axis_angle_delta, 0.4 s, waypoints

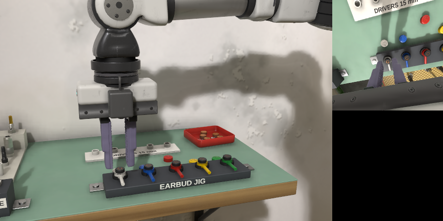R 647 177 45, 0 0 -100, -25 -97 -1, 22. Camera 224 342 240, 83 -49 -25, -51 -86 0

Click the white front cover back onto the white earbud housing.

position: 3.7 -1.0 -1.3; rotation: -0.74 0.62 -0.25 0.1; gripper: 2.6
